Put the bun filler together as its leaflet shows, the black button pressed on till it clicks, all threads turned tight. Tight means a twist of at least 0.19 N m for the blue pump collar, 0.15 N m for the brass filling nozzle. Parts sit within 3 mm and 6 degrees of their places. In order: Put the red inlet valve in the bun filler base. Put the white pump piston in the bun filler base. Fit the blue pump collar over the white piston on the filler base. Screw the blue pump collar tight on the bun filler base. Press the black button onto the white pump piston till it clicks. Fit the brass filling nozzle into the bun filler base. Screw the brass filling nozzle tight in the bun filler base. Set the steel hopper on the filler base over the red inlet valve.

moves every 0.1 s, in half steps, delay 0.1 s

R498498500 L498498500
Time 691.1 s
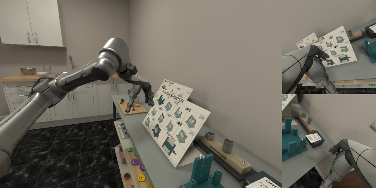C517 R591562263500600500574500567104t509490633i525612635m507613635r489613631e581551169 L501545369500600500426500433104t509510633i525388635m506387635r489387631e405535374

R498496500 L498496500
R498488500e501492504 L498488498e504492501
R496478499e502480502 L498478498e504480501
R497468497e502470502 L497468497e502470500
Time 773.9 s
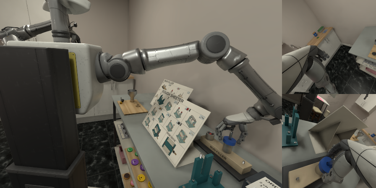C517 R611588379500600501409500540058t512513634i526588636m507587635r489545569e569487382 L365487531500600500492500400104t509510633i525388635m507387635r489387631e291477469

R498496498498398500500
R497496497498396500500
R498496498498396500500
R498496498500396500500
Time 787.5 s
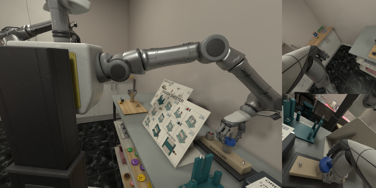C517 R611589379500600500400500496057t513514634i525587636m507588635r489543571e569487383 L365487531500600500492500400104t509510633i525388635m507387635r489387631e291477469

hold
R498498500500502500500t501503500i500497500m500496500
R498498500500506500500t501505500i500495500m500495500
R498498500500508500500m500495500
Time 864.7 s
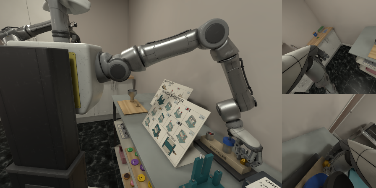C517 R617600360500600500549500413019t516533634i526569635m507568635r489544570e565474381 L365487531500600500492500400104t509510633i525388635m507387635r489387631e291477469

R500496498500608500500t501517495i499492498m500495498r500500497
R500498498502612500500t502520493i499491497m500494497r500500497
R499498496502612500500t502521493i498490497m500493497r500501497
R499496496500612500500t502521493r500501497
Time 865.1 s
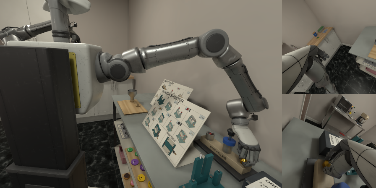C517 R617601360500600500477500403018t516533634i526568635m507567634r489544566e568483383 L365487531500600500492500400104t509510633i525388635m506387635r489387631e291477469

R499496494500612500500t502520493r500501497e515580506
R499496494500612498500t502520493r500501497
R499496496500610498500t501520493i499491497
R497496493500604500500t501519494r500501498
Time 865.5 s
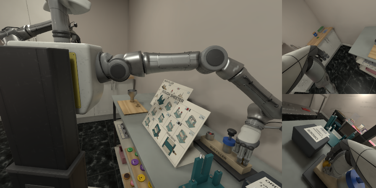C517 R618600360500600499413500452018t516534634i525568635m507567634r489545562e571499383 L365487531500600500492500400104t509510633i525388635m507387635r489387631e291477469

R497496493500566500500t501519494m500494498
Rt501518494i498491497
R497496495500504498500t501518494
Rt501518495i498492498
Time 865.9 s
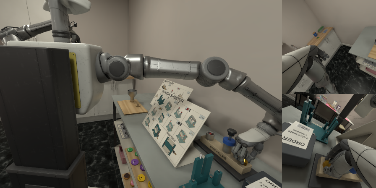C517 R618601360499600499400499499018t516533634i526567635m507567634r489546560e571509379 L365487531500600500492500400104t509510633i525388635m507387635r489387631e291477469

Rt501517495
Rt501513496i499494498m500496498
R497496495500496500500t500504499i500498499m500498500
R497496495500488500500t500499500i500500499m500501500
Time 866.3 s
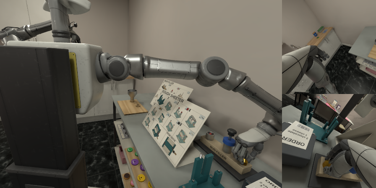C517 R618601360500600500400500499018t516533634i526568635m507567634r489546560e571509379 L365487531500600500492500400104t509510633i525388635m507387635r489387631e291477469

R497496495500456500500i500501500
R497498497500424498500
R498498500498408500500t500500499i500502501m500501500
R498496500498402500500t500498500i500503500m500503500
